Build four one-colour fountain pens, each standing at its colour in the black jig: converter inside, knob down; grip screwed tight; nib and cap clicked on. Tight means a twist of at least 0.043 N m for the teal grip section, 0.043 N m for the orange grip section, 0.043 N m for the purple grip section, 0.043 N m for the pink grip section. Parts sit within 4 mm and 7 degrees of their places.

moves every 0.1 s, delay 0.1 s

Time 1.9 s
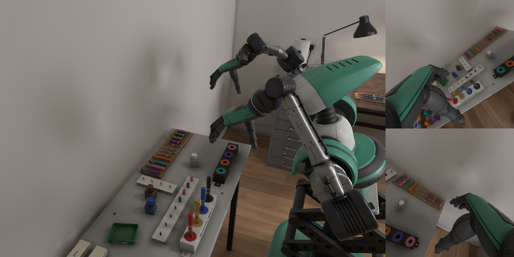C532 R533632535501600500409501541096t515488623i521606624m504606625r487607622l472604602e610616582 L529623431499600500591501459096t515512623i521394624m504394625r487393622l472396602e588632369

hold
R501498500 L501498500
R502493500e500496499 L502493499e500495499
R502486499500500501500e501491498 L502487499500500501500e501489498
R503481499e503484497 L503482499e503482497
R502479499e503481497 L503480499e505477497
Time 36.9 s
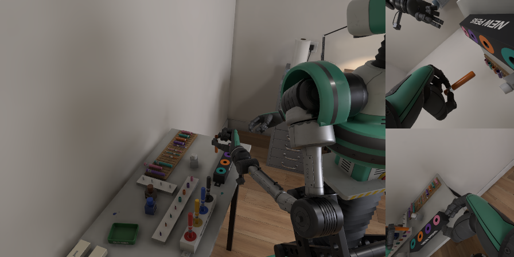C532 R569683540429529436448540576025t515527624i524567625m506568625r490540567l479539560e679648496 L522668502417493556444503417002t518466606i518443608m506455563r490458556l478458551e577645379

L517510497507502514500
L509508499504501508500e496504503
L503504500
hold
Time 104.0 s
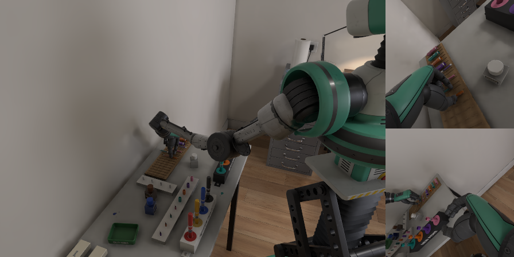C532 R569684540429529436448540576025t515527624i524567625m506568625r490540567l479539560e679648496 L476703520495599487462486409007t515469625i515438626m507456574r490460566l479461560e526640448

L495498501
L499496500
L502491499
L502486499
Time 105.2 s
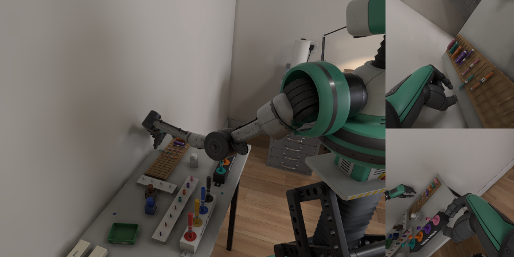C532 R569684540429529436448540576025t515527624i524567625m506568625r490540567l479539560e679648496 L459696527472595511462499408007t515469625i515438626m507456574r490460566l479461560e523638447

hold
hold
L501503501
L503506504
L505511507
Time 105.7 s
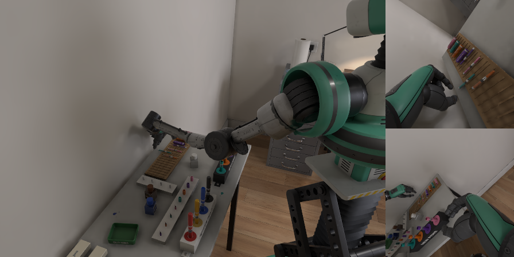C532 R569684540429529436448540576025t515527624i524567625m506568625r490540567l479539560e679648496 L459696527471595512461500408007t515469625i515438626m507456574r490460566l479461560e523638448

L506514509
L505515507
L503515504501499500500
L501513502
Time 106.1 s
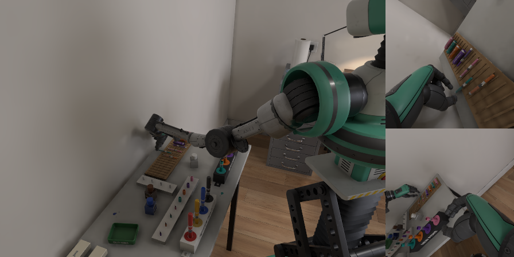C532 R569684540429529436448540576025t515527624i524567625m506568625r490540567l479539560e679648496 L461701530472595511461499408007t515469625i515438626m507456574r490460566l479461560e524638451

L500511500
L500508500
L500505500
hold
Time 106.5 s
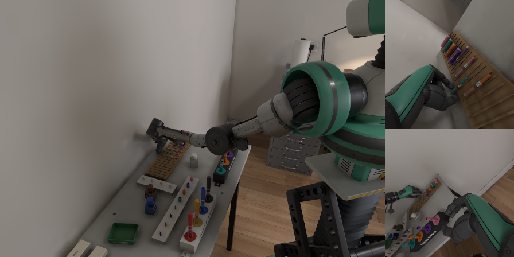C532 R569683540429529436448540576025t515527624i524567625m506568625r490540567l479539560e679648496 L461706531471595512462500407007t515469625i515438626m507456574r490460566l479461560e524637453

hold
hold
L500502499
L500500499t501499499
L500498499
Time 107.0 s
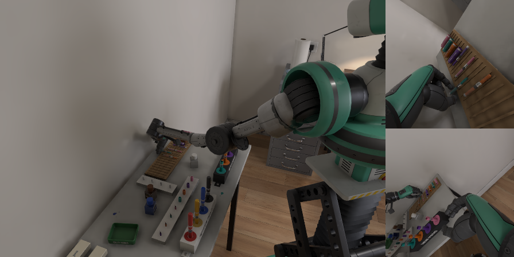C532 R569683540429529436448540576025t515527624i524567625m506568625r490540567l479539560e679648496 L461706531471595512462500407007t515469625i515438626m507456574r490460566l479461560e524637453

L501497499
L501497499
Lt500501501
hold
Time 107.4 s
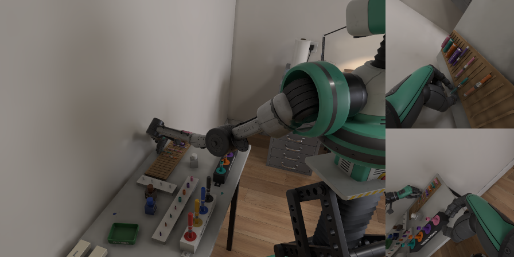C532 R569684540429529436448540576025t515527624i524567625m506568625r490540567l479539560e679648496 L461705530472595512462500407006t516468624i515438626m507456574r490460566l479461560e524638452

hold
Lt499497500i500504500
Lt500494500i501506500
Lt500494500i501506500
Lt500494500i501506500
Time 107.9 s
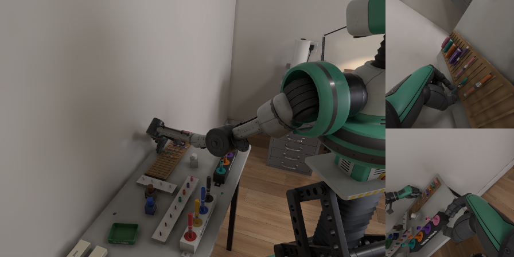C532 R569684540429529436448540576025t515527624i524567625m506568625r490540567l479539560e679648496 L461705530472595512462500407003t515467625i516441626m507456574r490460566l479461560e524638452

Lt500495500i501506500
Lt500497499i500504499
Lt501493497i501508496m500500498r500500498l500500499
Lt502488495i502512494m500500497r500500497l500500497
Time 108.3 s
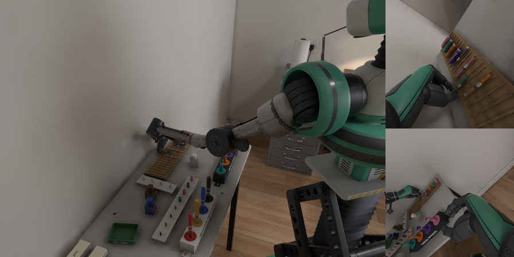C532 R569684540429529436448540576025t515527624i524567625m506568625r490540567l479539560e679648496 L461705530472595512462500407000t515463625i516444627m506456574r490460566l479461560e524638452

Lt501487495i502512495m500500497
Lm500500497r500500497l501500497
Lm500500497r500500497l501499497
Lt502489496m500500497
